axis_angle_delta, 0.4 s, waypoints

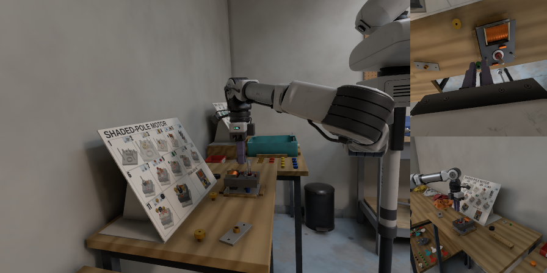R 600 82 125, 1 1 -100, 1 -100 -1, 12. Base. Camera 470 806 304, 32 -94 -13, -95 -31 -7

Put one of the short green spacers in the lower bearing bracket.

position: -1.2 -1.9 -1.2; rotation: -0.81 0.59 0.07 0.4; gripper: 0.9
base: 0.0 0.0 0.0
